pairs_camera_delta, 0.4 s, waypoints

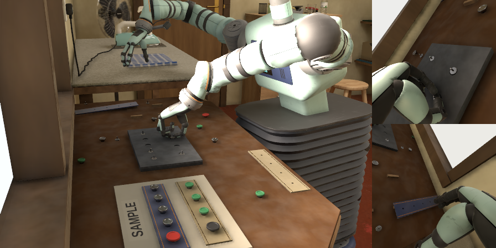R -177 -225 1339, 0 94 34, -64 26 -72, 81, tips 13 -10 103, 18 89 104, 3 90 105. L -39 41 1015, 0 94 33, 100 3 -8, 3, tips 15 -27 91, 16 -48 92, 5 -37 54. Base. Camera 406, 0 -94 -34

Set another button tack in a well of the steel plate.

R: position x=+0 y=+0 z=+0 rotation rx=-0.1 ry=+0.1 rz=-0.3 thumb thumb_x=+0 thumb_y=+0 thumb_z=+0 middle middle_x=+0 middle_y=-3 middle_z=+0 | L: position x=+0 y=+1 z=+0 rotation rx=+0.1 ry=+0.2 rz=+0.4 grip=-3 thumb thumb_x=+1 thumb_y=-4 thumb_z=-1 index index_x=+1 index_y=+4 index_z=-2 middle middle_x=+0 middle_y=+0 middle_z=+0 | base forward=+0 left=+0 turn_left=+0.0
